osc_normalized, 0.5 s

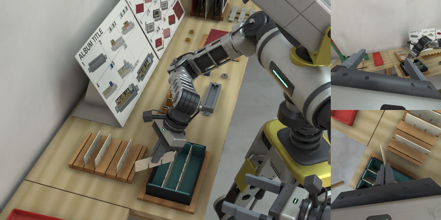R 418 -74 98, 42 4 -91, 10 -100 0, 2. L 356 286 357, 67 -73 -14, -74 -62 -28, 110. Base. Camera 687 748 1051, -25 -71 -66, -95 31 4

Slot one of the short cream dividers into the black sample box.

[-0.118, 0.179, -0.014, 0.000, 0.003, -0.584, 1.00, 0.000, 0.000, 0.000, 0.000, 0.000, 0.000, -1.00, 0.000, 0.000, 0.000]
